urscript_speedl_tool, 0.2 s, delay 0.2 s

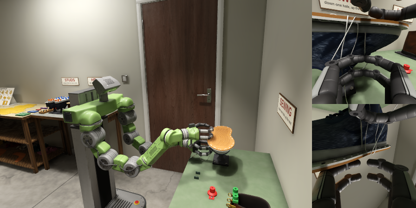R 289 418 1008, 96 0 27, -27 0 96, 12, tips 18 -14 130, 18 14 131, -18 14 131, -18 -14 131. L 292 541 1002, 75 0 -67, -67 0 -75, 0, tips 18 6 130, 18 -6 130, -18 -6 130, -18 6 130. Base. Camera 1444, -1 24 97, 100 5 0

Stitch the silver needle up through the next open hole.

speedl(in_tool([0.000, 0.000, 0.000, 0.00, 0.00, 0.00]), a=5) # right
rq_move(230) # right
set_thumb([0.000, 0.000, 0.000]) # right
set_index([0.000, 0.000, 0.000]) # right
set_middle([0.000, 0.000, 0.000]) # right
set_ring([0.000, 0.000, 0.000]) # right
speedl(in_tool([0.000, 0.000, 0.000, 0.00, 0.00, 0.00]), a=5) # left
rq_move(255) # left
set_thumb([0.000, 0.000, 0.000]) # left
set_index([0.000, 0.000, 0.000]) # left
set_middle([0.000, 0.000, 0.000]) # left
set_ring([0.000, 0.000, 0.000]) # left
set_base([0.000, 0.000, 0.00])
